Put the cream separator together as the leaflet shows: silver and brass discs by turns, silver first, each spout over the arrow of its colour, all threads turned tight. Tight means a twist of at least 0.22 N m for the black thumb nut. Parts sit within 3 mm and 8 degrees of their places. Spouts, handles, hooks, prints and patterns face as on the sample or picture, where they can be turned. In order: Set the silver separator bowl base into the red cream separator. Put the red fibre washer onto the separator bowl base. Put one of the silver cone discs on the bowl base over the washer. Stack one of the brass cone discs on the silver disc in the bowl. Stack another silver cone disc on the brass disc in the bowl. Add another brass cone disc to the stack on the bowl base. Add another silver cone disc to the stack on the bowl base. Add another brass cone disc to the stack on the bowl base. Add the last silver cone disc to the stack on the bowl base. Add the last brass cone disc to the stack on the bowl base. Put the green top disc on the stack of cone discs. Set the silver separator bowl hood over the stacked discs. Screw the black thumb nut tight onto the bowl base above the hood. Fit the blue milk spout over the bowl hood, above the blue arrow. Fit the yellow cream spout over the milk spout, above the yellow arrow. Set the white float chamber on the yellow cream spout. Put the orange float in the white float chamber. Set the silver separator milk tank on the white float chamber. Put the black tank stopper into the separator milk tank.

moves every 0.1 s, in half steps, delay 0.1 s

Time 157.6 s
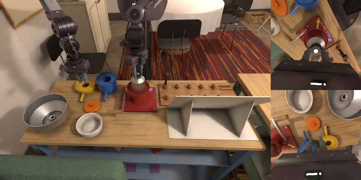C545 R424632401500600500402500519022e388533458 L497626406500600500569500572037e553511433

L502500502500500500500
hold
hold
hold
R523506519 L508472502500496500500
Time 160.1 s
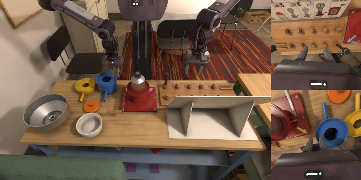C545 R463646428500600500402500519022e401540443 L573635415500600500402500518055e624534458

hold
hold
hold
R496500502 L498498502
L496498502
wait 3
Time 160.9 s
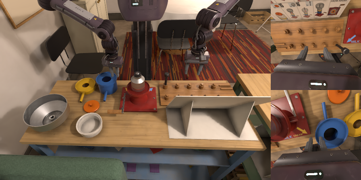C545 R462646428500600500402500519022e400540443 L572635415500600500402500518055e624534457

R500516502
R498532502
R498534502
R500528500
R500516502
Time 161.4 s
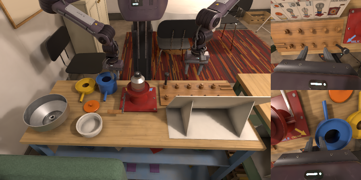C545 R462653428500600500402500519022e401543442 L572635415500600500402500518055e624534457

hold
hold
R500500502500502500478
hold
hold
hold
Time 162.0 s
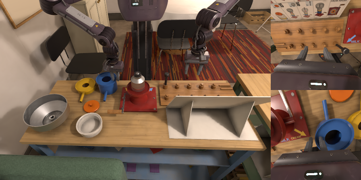C545 R462654428500600500402500519022e402544442 L572635415500600500402500518055e624534457

hold
R500500502
hold
hold
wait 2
R500474502500494500500
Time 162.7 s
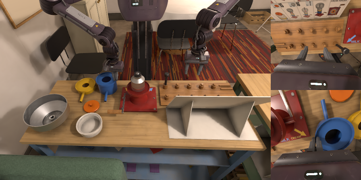C545 R462654428500600500402500519003e402544442 L572635415500600500402500518055e624534457

R500448502500486500500
R502426498500470500500
R506414498500452502500e500450504
R506416498500440502500e506446502
R508422498500436502500e504450504
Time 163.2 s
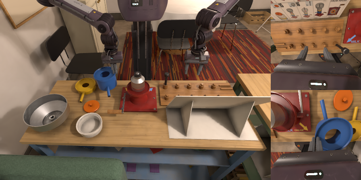C545 R463637428500600500400500491003e400536444 L572635415500600500402500518055e624534457

R508424498500436502500e502456506
R506426498498434502500e504458508
R506426498498434502500e503456510
R508424498498436502500e509446512
R508424498498436502500e511438517
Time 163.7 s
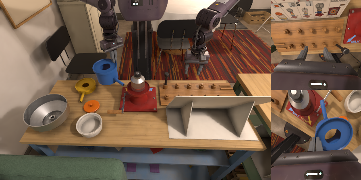C545 R465617427500600499425499434003e400523447 L572635415500600500402500518055e624534457

R508426496498436502500e509446518
R508426498498436502500e507454518
R510428499498434502500e513444523
R518440493498434500500e521448517
R527458489498436500500e526466501
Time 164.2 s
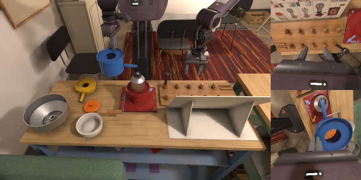C545 R468597426500600497478497402003e402508453 L572635415500600500402500518055e624533457

R543482484498436500500e537480480
R555502481498436500500e552486467
R561514479498436500500e558490461
R559518481496440500500e552504459
R547514486496454498500
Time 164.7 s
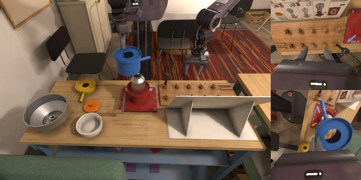C545 R482596420502600497538497408003e413501448 L573635415500600500402500518055e624534457

R532510492498468498500
R514504497498484498500
R502500500
hold
R498496502
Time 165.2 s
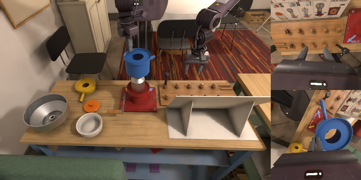C545 R488598418503600496556495417003e419502443 L573635415500600500402500518055e624534457

hold
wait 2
R498520502496504498500
R498544502494508498500
R498564502
R500574502
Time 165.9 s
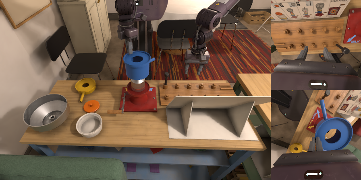C545 R488603418504600494553493416003e419505441 L573635415500600500402500518055e624534457

R500576502
R500570502
R500552504
R498534504
R498524502
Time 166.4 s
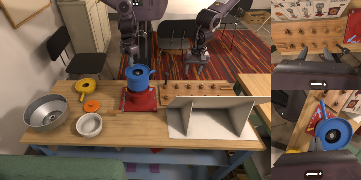C545 R488622418503600494553493415003e423515434 L573635415500600500402500518055e624534457

R498520502
R498516502
R498514502e508504496
R500508502
hold
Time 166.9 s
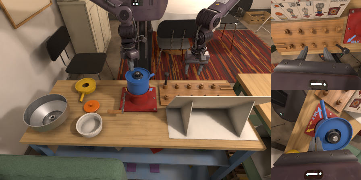C545 R488629418504600494553493416003e425518433 L573635415500600500402500518055e624534457

hold
R498498502
hold
hold
R500500504500502500519
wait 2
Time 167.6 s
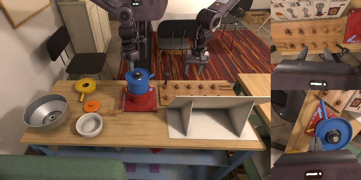C545 R488629418503600494552493415003e425518433 L573635415500600500402500518055e624534457

hold
hold
hold
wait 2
R490476501500502500500
R476458503500506500500
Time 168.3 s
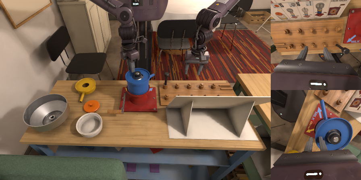C545 R488629419503600495552494415022e425518433 L573635415500600500402500518055e624534457

R442474503500516500500
R410504501502528500500
R392528500502534500500e412540540
R390544500502536500500e404574545
R390550502502538502500e405586555
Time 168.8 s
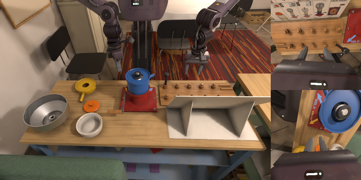C545 R468628418502600495532494405022e408519441 L572635415500600500402500518055e624534457

R388552502502538502500e423576562
R390552502502536500500e437558567
R392550502502536500500e449544565
R392550500502538500500e459540560
R392552500502538500500
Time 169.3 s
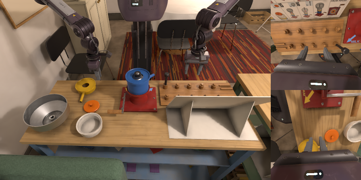C545 R437643419501600497497497400022e387538459 L572635415500600500402500518055e624534458

R390552500502536500500
R394550501502536500500
R406544501502532500500
R420538502500528500500
R442526501500520500500 L502500502
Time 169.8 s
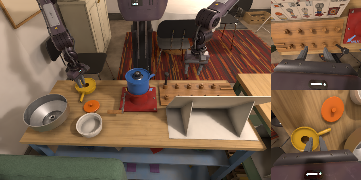C545 R409656418500600500464500407022e380544472 L572635415500600500402500518055e624534457

R464516502500512500500
R484506501500506502500
hold
R502498500
hold
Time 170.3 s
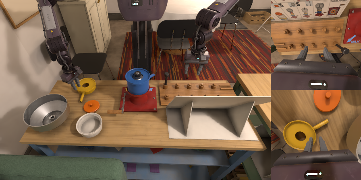C545 R402660418500600500456500410022e380545474 L572635415500600500402500518055e624534457

hold
hold
hold
R502498502
R504496502
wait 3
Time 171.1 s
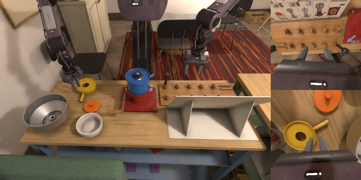C545 R402660418500600500457500410022e380545474 L572635415500600500402500518055e624534457

R502514502
R504530504500502498500
R504534504
R502528502
R502514502
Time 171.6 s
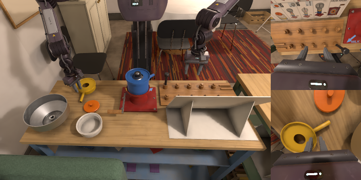C545 R403666419501600500456500410022e381547471 L572635415500600500402500518055e624534457

hold
R502498502
R502498502500500500478
hold
hold
hold
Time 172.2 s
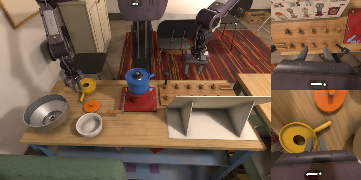C545 R403667419501600500456501410022e381547470 L572635415500600500402500518055e624534457

hold
hold
hold
hold
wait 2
R502474502
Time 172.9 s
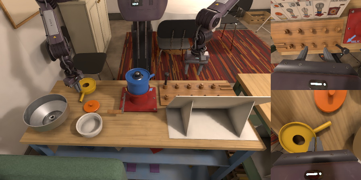C545 R403667419501600500456501410005e381547470 L572635415500600500402500518055e624534457

R508448502498506500500
R526430503500522500500
R546422504502540500500
R562422501502552500500
R570428502500558500500
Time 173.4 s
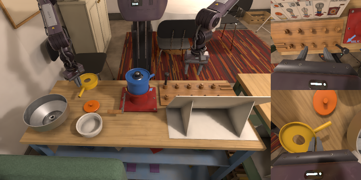C545 R408653419501600500442500419005e379544475 L572635415500600500402500518055e624534457

R574432504500562500500
R574432504502562498500
R574434504502562498500
R574432504500564498500
R574432504500564498500e520474459
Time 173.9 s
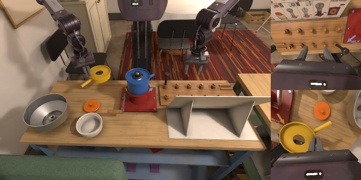C545 R428635419501600499407501464004e381542471 L572635415500600500402500518055e624534457

R574434504500562498500e524456453
R576436504500562498500e535442448
R578438504502564498500e539438448
R582448504502564498500e551432445
R588464504500564498500e557440443
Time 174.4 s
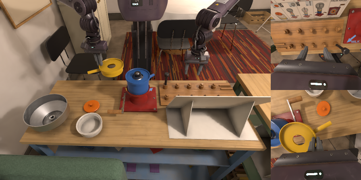C545 R449617420502600498403502522004e388529459 L572635415500600500402500518055e624534457

R594478503500564498500e569454437
R596488505500562498500e577462438
R596492503498562498500e581476440
R596496503498562498500e577492444
R586498504498556498500
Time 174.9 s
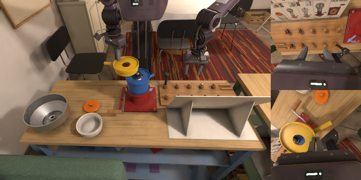C545 R474611420501600497432502573004e407517443 L573635415500600500402500518055e624534457

R572498504498548498500e568494465
R552498503498536498500e553482481
R532498504500524498500e537486490
R514498503500512498500
hold
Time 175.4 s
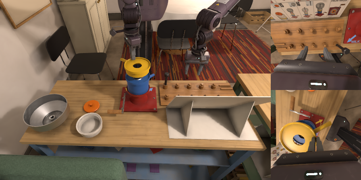C545 R492611421500600497466503594005e424514435 L573635415500600500402500518055e624534457

hold
R498498502
hold
hold
hold
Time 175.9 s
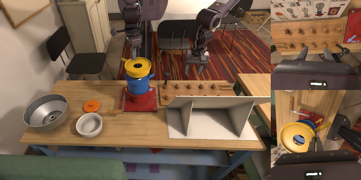C545 R493611421501600497467503594005e424514434 L573635415500600500402500518055e624534457

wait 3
R496500502
hold
R496498502
hold
hold
R498516500500498500500
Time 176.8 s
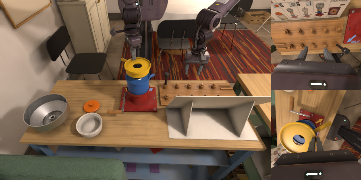C545 R492611421501600497467503594005e424514434 L573635415500600500402500518055e624534457

R496532500
R496534500500498500500
R496526502
R498520502
R500516502
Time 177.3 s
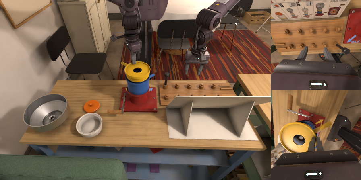C545 R492618420500600497466503594004e425518433 L573635415500600500402500518055e624534457

R500508502
hold
hold
R498498502500500500517
hold
hold
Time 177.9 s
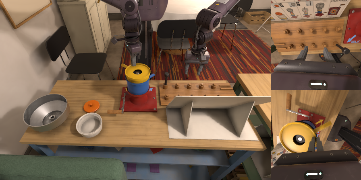C545 R492621420500600497466503594005e426519432 L573635415500600500402500518055e624534457

hold
hold
hold
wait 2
R494474502
R486450495
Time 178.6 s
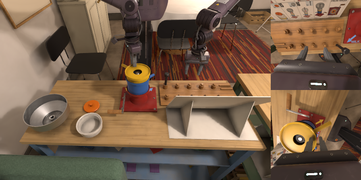C545 R492620420500600497466503594022e426519432 L573635415500600500402500518055e624534457

R461460474
R434486455500500500495e455492524
R415514440e451506524
R409534433e455518518
R411552435502502500500e463528510
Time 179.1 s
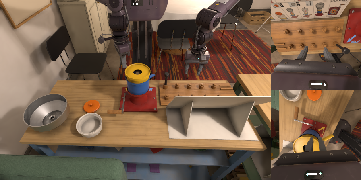C545 R477616409501600497466503594017e415516438 L573635415500600500402500518055e624534457

R417562440e476534503
R419570444
R419570444e486552495
R419572442500500500500e492556492
R421572442e499558490
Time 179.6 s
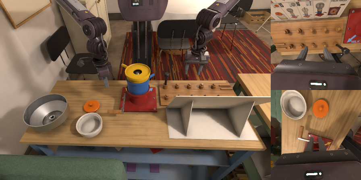C545 R454634392501600499467501594017e408527439 L573635415500600500402500518055e624534457

R421572442e505560488
R423570444500502500500e515560485
R431564448e525556483
R442554457e527552483
R458538468
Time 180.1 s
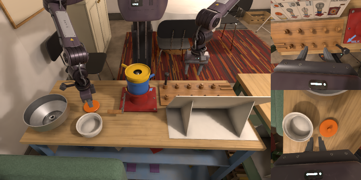C545 R433654376501600500467500594017e410542436 L572635415500600500402500518055e624534458

R473524481
R488508491
hold
hold
R500498502
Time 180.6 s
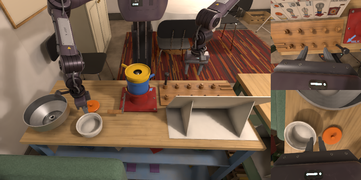C545 R428659372501600500467501594017e413548434 L572635415500600500402500518055e624534458

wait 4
R502498504
hold
R502498502
hold
hold
R500498504
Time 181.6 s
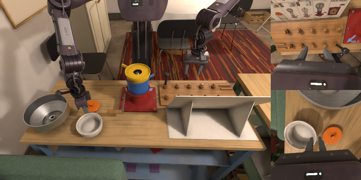C545 R428659372501600499467501594017e413548434 L572635415500600500402500518055e624534458

R500506504
R500520500502500502500
R500530500
R500530502
R498522502
hold
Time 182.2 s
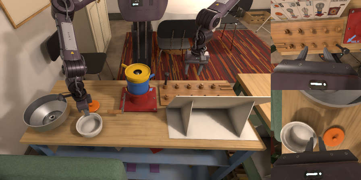C545 R428664372500600501467499595017e416552433 L573635415500600500402500518055e624534458

hold
R500498504500500500483
hold
hold
hold
hold
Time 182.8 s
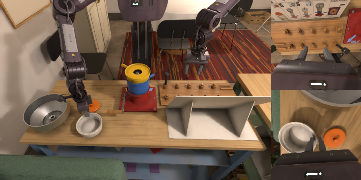C545 R428666372500600501467499595011e417553433 L572635415500600500402500518055e624534458

hold
hold
hold
R502472504
R502442504
R506412504498500500500
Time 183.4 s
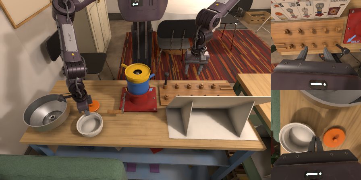C545 R428664372500600501467499594004e416551433 L572635415500600500402500518055e624534458

R509396510
R515390515
R523396521e481444515
R540408532498500498500e483448517
R558422545
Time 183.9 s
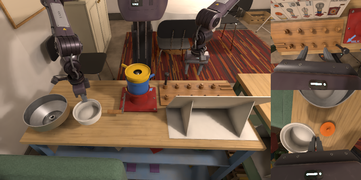C545 R432637375500600500467500594004e407536438 L572635415500600500402500518055e624534458

R567432556
R573434556
R573438556500500500500
R573438556e512460501
R573438556e518448501
